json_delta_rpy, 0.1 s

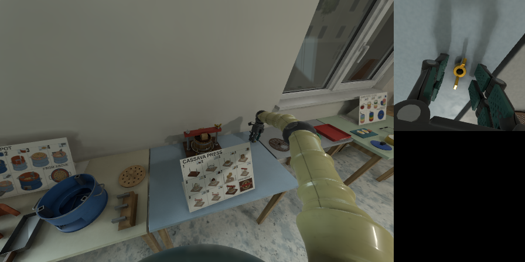R 938 -634 35, -1 1 -100, 36 -93 -2, 46. Base. Camera 138 -15 779, 79 -11 -60, -14 -99 0

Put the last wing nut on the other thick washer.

{"arm": {"position": {"x": -0.6, "y": 0.6, "z": -4.7}}}
